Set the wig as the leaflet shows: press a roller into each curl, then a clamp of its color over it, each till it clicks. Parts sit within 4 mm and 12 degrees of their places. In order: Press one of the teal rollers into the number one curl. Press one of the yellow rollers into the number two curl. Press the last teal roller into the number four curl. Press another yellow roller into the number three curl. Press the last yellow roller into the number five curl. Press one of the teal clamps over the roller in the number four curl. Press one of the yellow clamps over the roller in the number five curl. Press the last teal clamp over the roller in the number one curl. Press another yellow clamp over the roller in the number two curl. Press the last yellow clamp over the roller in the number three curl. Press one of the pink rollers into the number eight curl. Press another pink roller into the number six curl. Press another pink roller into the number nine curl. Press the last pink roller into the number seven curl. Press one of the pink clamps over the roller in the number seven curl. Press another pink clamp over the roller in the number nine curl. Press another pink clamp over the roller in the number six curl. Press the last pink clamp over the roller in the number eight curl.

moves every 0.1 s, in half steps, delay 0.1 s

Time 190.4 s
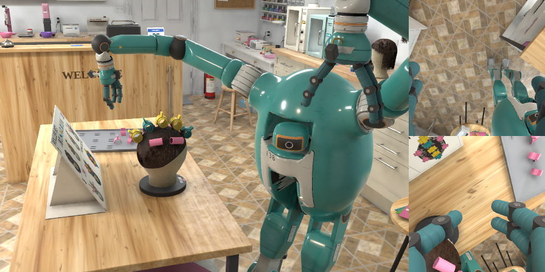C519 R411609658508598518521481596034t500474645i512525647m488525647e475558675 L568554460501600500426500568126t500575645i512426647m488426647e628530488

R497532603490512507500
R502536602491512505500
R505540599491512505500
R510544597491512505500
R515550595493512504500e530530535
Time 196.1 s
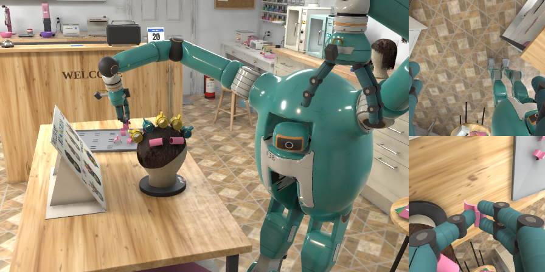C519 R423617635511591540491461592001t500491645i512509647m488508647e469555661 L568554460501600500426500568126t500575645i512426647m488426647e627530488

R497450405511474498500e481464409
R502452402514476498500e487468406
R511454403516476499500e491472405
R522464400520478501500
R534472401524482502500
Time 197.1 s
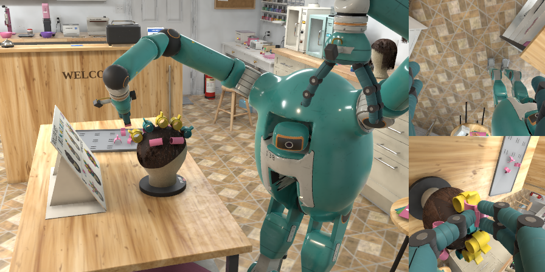C519 R439603586495567574467429563001t500491645i512509647m488508647e471544605 L568554460501600500427500568126t500575645i512426647m488426647e627530488

R577542451528516507500e542516396
R566542471522516507500e533520426
R553548492518512505500e516528453
R532534508510508502500e501518486
R518526516506504500500e493510504
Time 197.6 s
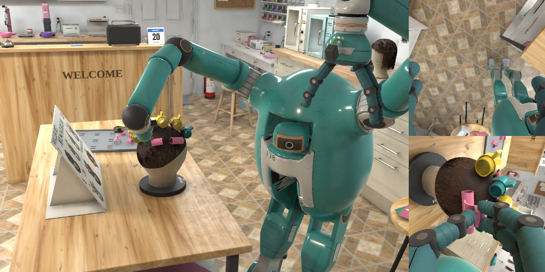C519 R457614578502549587479415548001t500491645i512509647m488508647e478549588 L568554460501600500426500568126t500575645i512426647m488426647e628530488

R507514513
R501504504500502500500
R500498500
hold
R500502503499500499500
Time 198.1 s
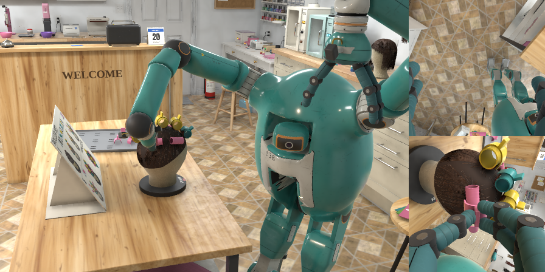C519 R458616580503548588480414547001t500491645i512509647m488508647e477550589 L568554460501600500426500568126t500575645i512426647m488426647e628530488

R500506508496500498500
R499510514493500495500
R499514520492498494500
R500516524493498495500
R502516526494500497500
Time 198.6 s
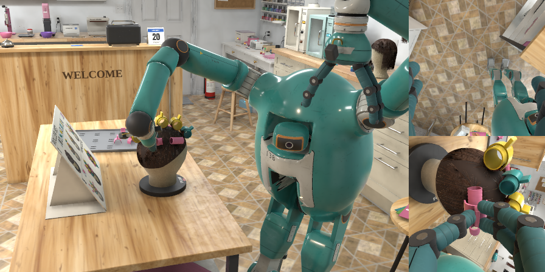C519 R458619583504552585476418551001t500491645i512509647m488508647e475548594 L568554460501600500426500568126t500575645i512426647m488426647e627530488

R502514523
R501512521
R501512518
R502512517
R501514521
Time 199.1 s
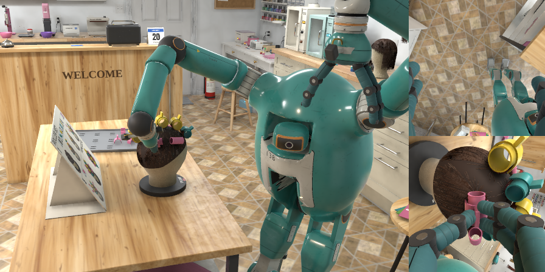C519 R459622588505554584476419553000t500491645i512509646m488508646e473548597 L568554460501600500426500568126t500575645i512426647m488426647e628530488

R501512521
hold
hold
R501504510
R500500503
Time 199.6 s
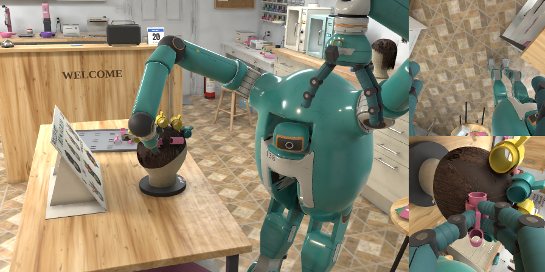C519 R459623588505553584476419553000t500492645i512509646m488509646e473548597 L568555459501600500426500568126t500575645i512426647m488426647e627530488

R500498500
R500496497
R502496496
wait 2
R501498501t500505497i500496498m500496498
R501500501t500501500i500500499m500500499
